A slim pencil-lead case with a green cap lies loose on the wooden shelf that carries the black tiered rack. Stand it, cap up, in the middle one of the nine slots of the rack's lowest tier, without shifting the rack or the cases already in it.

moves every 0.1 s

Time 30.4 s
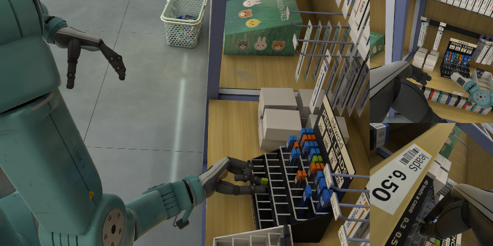C546 R540680376597512480522486596000t514533626i517552626m506544568e465623317 L449644423528557422407497464096t515512623i521394624m504394625e340612449

Rt500499500i499503501
Rt500498499i499505501
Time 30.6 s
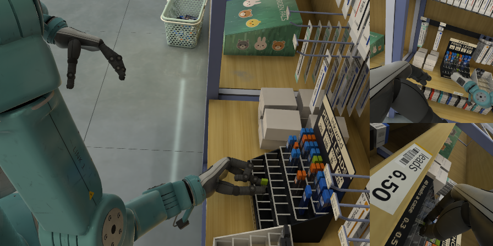C546 R540680376597512480522486596001t514532626i517552626m506544568e465623317 L449644423528557422407497464096t515512623i521394624m504394625e340612449

Rt501495498i498514500m500500502
Rt501493498i498517500m500500504
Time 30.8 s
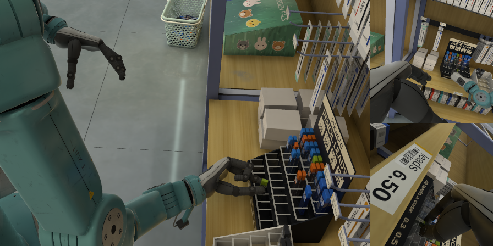C546 R540680376597512480522486596004t514531625i516555627m506544569e465623317 L449644423528557422407497464096t515512623i521394624m504394625e340612449

Rt501496499i498513500m500500505
Rt501499500i500505499m500500502
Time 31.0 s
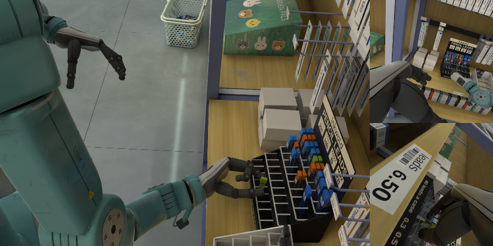C546 R540680376597512480522486596013t514526624i515567626m506543572e465623317 L449644423528557422407497464096t515512623i521394624m504394625e340612449

Rm500500502
Rt501502500i501498499
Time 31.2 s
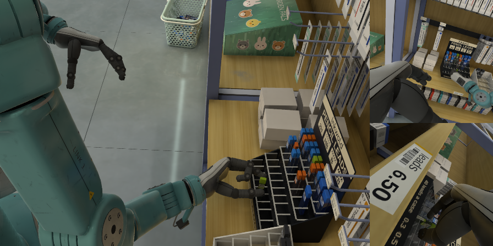C546 R540680376597512480522486596013t515527624i515566626m506544573e465623317 L449644423528557422407497464096t515512623i521394624m504394625e340612449

Rt500501500i500499500
Rt500501500
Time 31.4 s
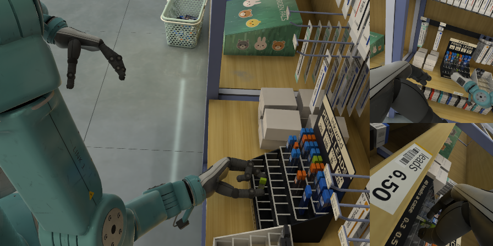C546 R540680376597512480522486596012t515528624i516566625m506543574e465623317 L449644423528557422407497464096t515512623i521394624m504394625e340612449

hold
hold
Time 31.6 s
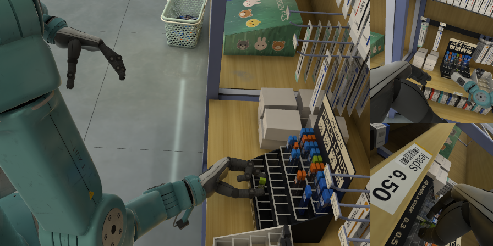C546 R540680376597512480522486596011t515528624i515565626m506543574e465623317 L449644423528557422407497464096t515512623i521394624m504394625e340612449

R494497502
R487493503
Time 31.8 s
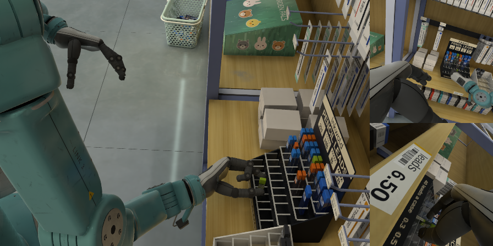C546 R539680376597512480522486596011t515528624i515565626m506543574e464623317 L449644423528557422407497464096t515512623i521394624m504394625e340612449

R479486504
R475479505
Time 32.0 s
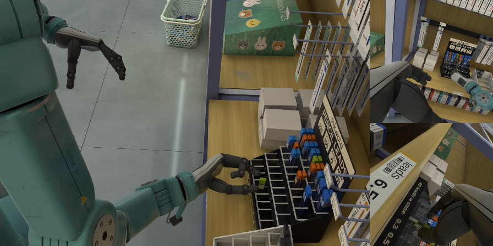C546 R535677377597512479522486596011t515528624i515565626m506543574e461623314 L449644423528557422407497464096t515512623i521394624m504394625e340612449

R472474506
R474471506
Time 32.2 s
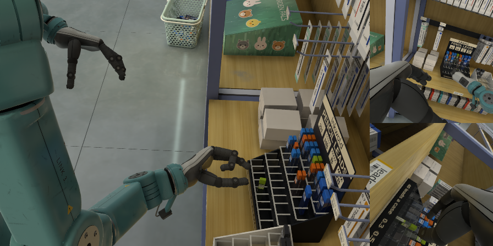C546 R529672378597512479522486596011t515528624i515565626m506543574e456623310 L449644423528557422407497464096t515512623i521394624m504394625e340612449

R479473505
R485479503
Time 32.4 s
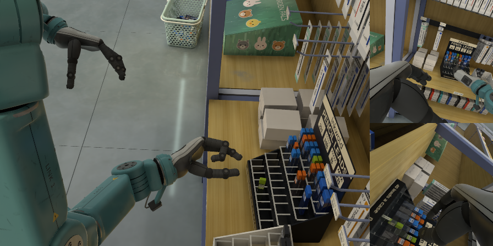C546 R524666379597512479522486596011t515528624i515565626m506543574e452622307 L449644423528557422407497464096t515512623i521394624m504394625e340612449

R492488502
hold
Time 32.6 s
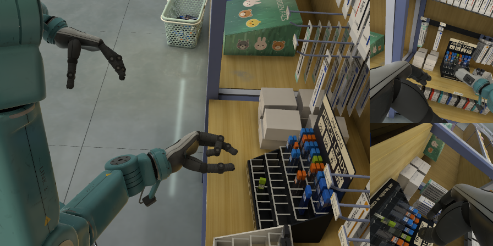C546 R522663380597512479522486596011t515528624i515565626m506543574e450622306 L449644423528557422407497464096t515512623i521394624m504394625e340612449

R500500500
hold
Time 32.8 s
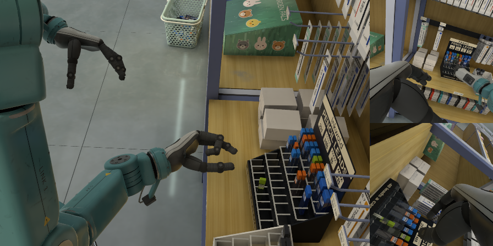C546 R522663380597512479522486596011t515528624i515565626m506543574e450622306 L449644423528557422407497464096t515512623i521394624m504394625e340612449

hold
hold
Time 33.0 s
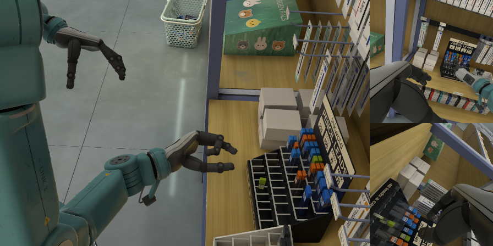C546 R522663380597511479522486596011t515528624i515565626m506543574e450622306 L449644423528557422407497464096t515512623i521394624m504394625e340612449

hold
hold
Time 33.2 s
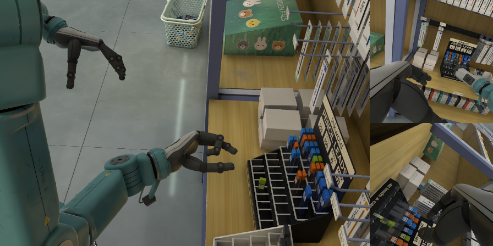C546 R522663380597511479522486596011t515528624i515565626m506543574e450622306 L449644423528557422407497464096t515512623i521394624m504394625e340612449

hold
hold
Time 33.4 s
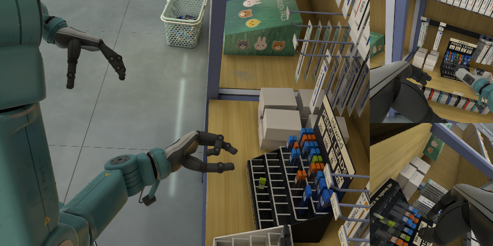C546 R522663380597511479522486596011t515528624i515565626m506543574e450622306 L449644423528557422407497464096t515512623i521394624m504394625e340612449

done
